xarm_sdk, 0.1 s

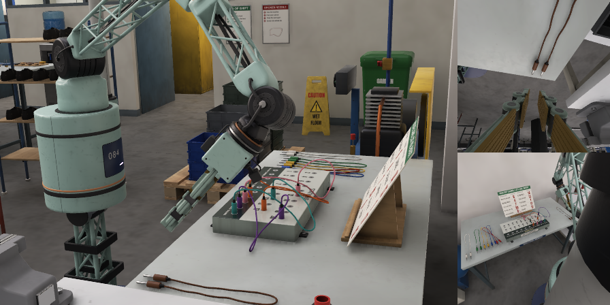R 638 -550 154, -64 -21 -74, 17 -98 13, 21. Base. Camera 1190 -1620 633, -35 90 -26, 94 35 -4
arm.set_servo_cartesian([638.0, -550.0, 154.0, 170.2, 41.5, 3.5])
arm.set_gripper_position(101)
base.move(0.0, 0.0, 0.0)

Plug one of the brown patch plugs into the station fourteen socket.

arm.set_servo_cartesian([634.0, -566.7, 115.0, 173.2, 45.1, 1.0])
base.move(0.0, -0.1, 0.0)
